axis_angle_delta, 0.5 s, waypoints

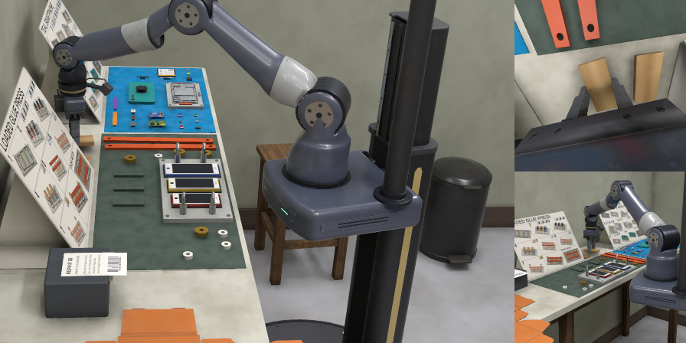R 564 -362 30, -1 1 -100, 9 100 0, 41. Base. Camera 894 1560 900, -36 -82 -44, -93 37 7

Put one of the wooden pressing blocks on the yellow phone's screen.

position: -11.5 15.6 2.2; rotation: -0.09 0.01 -1.00 4.6; gripper: 3.2
base: 0.0 0.0 0.0
